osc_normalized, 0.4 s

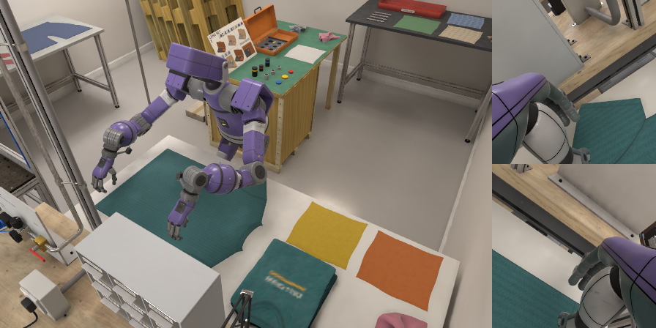R 612 -207 918, 0 0 -100, 100 0 0, 40, tips 16 22 124, 21 75 125, 4 78 125, -12 76 122. L 643 239 958, -1 0 -100, -100 0 1, 39, tips 16 -22 124, 21 -75 125, 4 -77 125, -12 -76 122. Base. Camera 1227 947 2067, -61 -42 -67, -55 83 -2

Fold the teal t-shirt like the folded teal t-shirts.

[0.107, -0.121, -0.160, 0.000, 0.000, 0.000, 0.54, 0.002, 0.030, -0.005, 0.000, -0.017, -0.004, 0.000, -0.013, -0.001, 0.000, 0.000, 0.000, 0.288, -0.029, -0.250, 0.000, 0.000, 0.000, 0.55, 0.001, -0.037, -0.005, 0.000, 0.025, -0.005, 0.000, 0.013, -0.001, 0.000, 0.000, 0.000, 0.000, 0.000, 0.000]
